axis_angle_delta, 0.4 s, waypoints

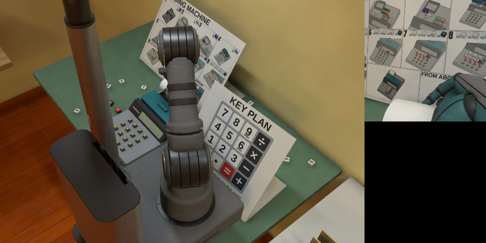R 322 412 102, -11 72 -69, 98 -1 -17, 29, tips 11 10 104, 12 65 105, 5 38 53. Base. Camera -295 -432 1101, 41 52 -75, 79 -61 1

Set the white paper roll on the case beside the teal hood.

position: 0.1 0.0 -1.7; rotation: 0.94 -0.03 -0.34 1.1; gripper: 1.3; thumb: 0.3 2.2 -0.4; index: 0.2 -2.1 -0.5; middle: 0.0 0.0 0.0
base: 0.0 0.0 0.0
